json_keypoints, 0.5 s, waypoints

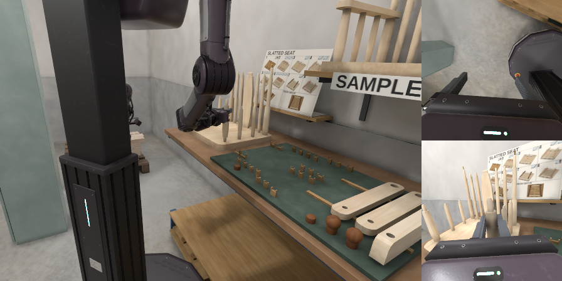R 484 -114 950, 99 -12 5, -12 -99 0, 23. L 188 270 758, -1 23 -97, -29 -93 -21, 110. Base. Camera -504 -499 1162, 86 40 -32, 43 -90 3
{"right": {"points": [364.5, -100.3, 943.8, 486.0, -92.9, 950.3, 481.0, -135.6, 950.3]}, "left": {"points": [188.5, 242.7, 874.7, 168.6, 209.4, 743.8, 206.6, 330.5, 771.8]}, "base": [0.0, 0.0, 0.000]}

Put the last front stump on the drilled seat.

{"right": {"points": [364.5, -100.4, 932.6, 484.7, -104.2, 938.3, 482.3, -124.3, 938.3]}, "left": {"points": [189.0, 242.2, 875.2, 169.2, 208.8, 744.4, 207.1, 329.9, 772.3]}, "base": [0.2, 0.4, 0.000]}
